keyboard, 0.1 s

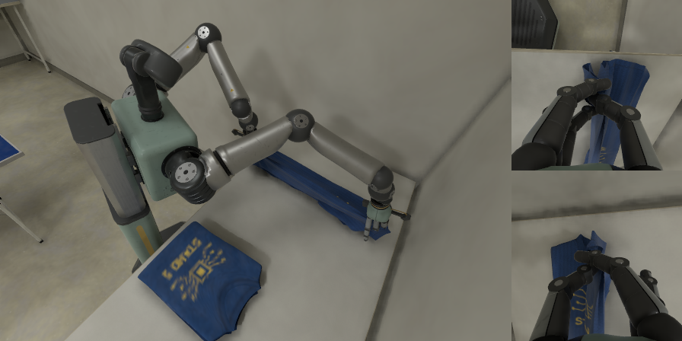R 532 824 514, 38 92 4, -49 24 -84, 0, tips 0 -4 143, 23 -20 135, 0 14 147, -23 77 145. L 48 830 862, 14 97 21, 56 -26 79, 0, tips 0 -4 140, 23 10 139, 0 -20 148, -23 6 142. Base. Camera 942, 5 74 67, 100 -7 0

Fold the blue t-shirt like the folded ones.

R> a3 f4 s6 k1 j1 x1 L> a3 f3 s5
